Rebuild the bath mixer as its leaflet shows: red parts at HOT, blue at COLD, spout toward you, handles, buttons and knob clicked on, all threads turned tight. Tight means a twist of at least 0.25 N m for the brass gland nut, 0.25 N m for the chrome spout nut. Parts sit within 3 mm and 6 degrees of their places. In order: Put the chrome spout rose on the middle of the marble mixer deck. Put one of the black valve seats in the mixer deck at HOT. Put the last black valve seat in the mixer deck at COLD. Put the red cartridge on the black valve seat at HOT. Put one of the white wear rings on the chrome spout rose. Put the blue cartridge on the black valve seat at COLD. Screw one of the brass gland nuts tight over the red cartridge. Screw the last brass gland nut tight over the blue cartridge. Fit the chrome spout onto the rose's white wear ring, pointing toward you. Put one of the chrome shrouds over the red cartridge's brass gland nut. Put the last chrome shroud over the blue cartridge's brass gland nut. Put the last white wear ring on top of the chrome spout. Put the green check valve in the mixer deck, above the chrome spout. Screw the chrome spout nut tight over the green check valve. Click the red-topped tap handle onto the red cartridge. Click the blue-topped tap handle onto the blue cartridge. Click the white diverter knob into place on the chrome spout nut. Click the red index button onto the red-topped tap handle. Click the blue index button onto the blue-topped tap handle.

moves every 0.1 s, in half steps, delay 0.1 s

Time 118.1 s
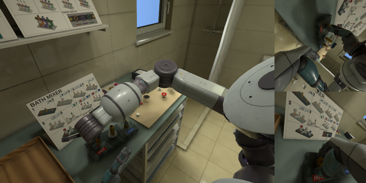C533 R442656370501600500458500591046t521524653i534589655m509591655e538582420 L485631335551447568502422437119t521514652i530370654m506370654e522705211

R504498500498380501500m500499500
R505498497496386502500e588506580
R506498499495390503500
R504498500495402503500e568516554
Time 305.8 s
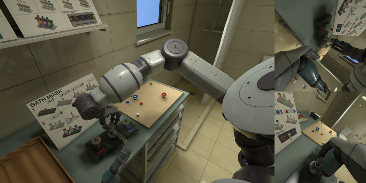C533 R461644387500600500547500588033t520531654i534580654m509588654e542554412 L485631335551447568502422437119t521514652i530370654m506370654e522705211

R504500498500392500500t500494499i500508500
R504500495498380501500t501494499i500507500m500503500e578516585
R504500495498378501500t502497500i500505501e590546604
R504502500498378501500t501500500m500498500
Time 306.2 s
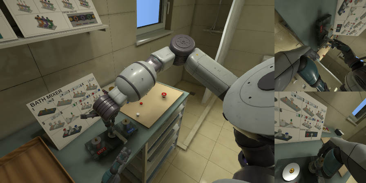C533 R461644387501600501470500596045t521525653i534588654m509592654e556556427 L485631335551447568503422437119t521514652i530370654m506370654e522705211

R504502500498380501500t501502500m500497500e603532586
R505498497498386501500e604524576
R505500497496394502500
R504502500496404502500e578538553
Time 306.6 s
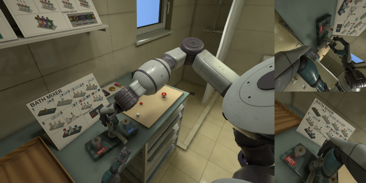C533 R462644386501600502411500546043t521526653i534589655m509590654e575562441 L485631335551447568503422437119t521514652i530370654m506370654e522705211

R502500504496416500500
R502498504496424500500e547526529
R503500501496426502500
R503500501496428502500
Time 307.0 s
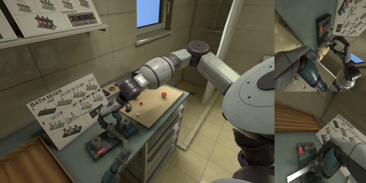C533 R462644386501600501400501492043t521526653i534589655m509589654e584568447 L485631335551447568502422437119t521514652i530370654m506370654e522705211

R502500504496432502500
R501500502497432499500
R501500502497430499500e490564510
R500500500497428499500
